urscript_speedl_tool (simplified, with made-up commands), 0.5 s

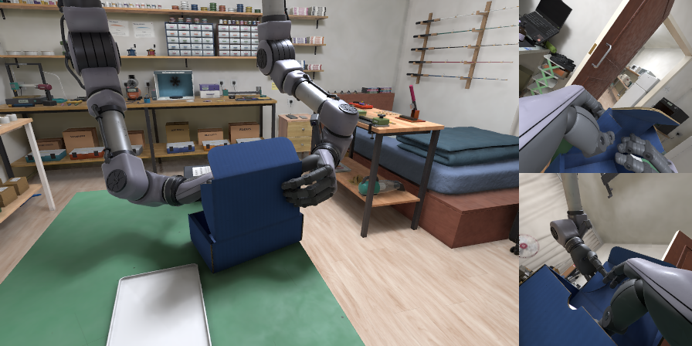R -25 276 511, 79 53 -30, 54 -84 -7, 70, tips 17 10 123, 25 95 126, 5 95 125, -15 96 122, -38 94 107. L 52 220 495, -87 26 -42, -43 2 90, 4, tips 15 -35 122, 21 -54 125, 5 -54 124, -11 -53 121, -29 -52 109. Base. Camera 358, 0 36 93, 100 0 0

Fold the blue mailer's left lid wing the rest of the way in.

right: speedl(in_tool([0.000, 0.000, 0.000, 0.00, 0.00, 0.00]), a=5)
right: rq_move(7)
right: set_thumb([0.000, 0.000, 0.000])
right: set_index([0.000, 0.000, 0.000])
right: set_middle([0.000, 0.000, 0.000])
right: set_ring([0.000, 0.000, 0.000])
right: set_little([0.000, 0.000, 0.000])
left: speedl(in_tool([-0.002, 0.001, -0.005, -0.01, 0.00, -0.05]), a=5)
left: rq_move(225)
left: set_thumb([0.000, 0.014, 0.002])
left: set_index([0.000, -0.017, 0.002])
left: set_middle([0.000, -0.012, 0.002])
left: set_ring([0.000, -0.012, 0.001])
left: set_little([-0.003, -0.012, 0.000])
set_base([0.000, 0.000, 0.000])
